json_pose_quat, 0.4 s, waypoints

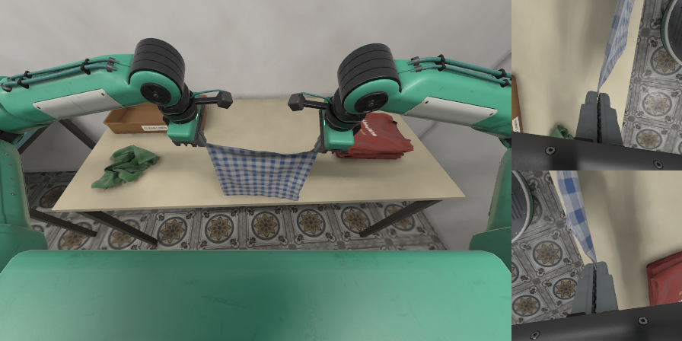R 435 -168 1154, 26 -2 -96, 96 -7 26, 1. L 457 148 1152, 26 -1 -97, -96 7 -26, 1. Base. Head 0 55. Camera 127 0 1486, 57 0 -82, 0 -100 0
{"right": {"position": [0.435, -0.168, 1.154], "rotation": [0.099, 0.726, 0.675, 0.089], "gripper": 0.001}, "left": {"position": [0.457, 0.148, 1.152], "rotation": [0.090, -0.676, 0.725, -0.094], "gripper": 0.001}, "base": [0.000, 0.000, 0.000], "head": [0.001, 0.958]}

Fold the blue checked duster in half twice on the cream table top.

{"right": {"position": [0.460, -0.169, 1.132], "rotation": [0.088, 0.727, 0.676, 0.079], "gripper": 0.000}, "left": {"position": [0.482, 0.146, 1.130], "rotation": [0.080, -0.678, 0.726, -0.085], "gripper": 0.000}}
